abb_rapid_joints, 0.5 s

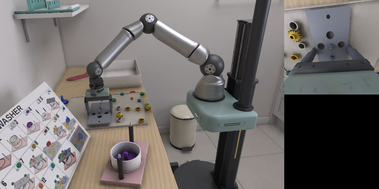R joints 31 55 49 92 -48 56 -57, 610 6 828, 0 0 -100, 100 2 0, 104. Torso joints 484. Base. Camera 489 995 1372, -9 -90 -42, -99 11 -3
MoveAbsJ [31.3,55.4,49.1,91.6,-48.2,56.5,-57.1], vmax, fine, tool0;
g_MoveTo 103.6;
Set_torso [484.0];
Set_base [0.0,0.0,0.0];

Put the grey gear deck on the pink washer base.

MoveAbsJ [32.1,52.1,52.4,92.0,-46.2,60.0,-56.3], vmax, fine, tool0;
g_MoveTo 93.1;
Set_base [0.0,0.1,0.0];
